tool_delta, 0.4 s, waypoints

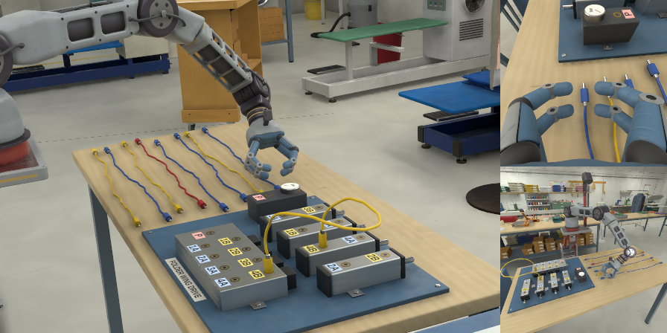R 20 628 1828, 21 68 -70, -96 0 -29, 28, tips 18 -22 131, 18 22 130, -18 23 130, -18 -23 130. Base. Camera 661, -2 31 95, 100 7 0

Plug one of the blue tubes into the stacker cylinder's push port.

R484502515505500495488t500504500i500492500m500493500r500508500 B500500500
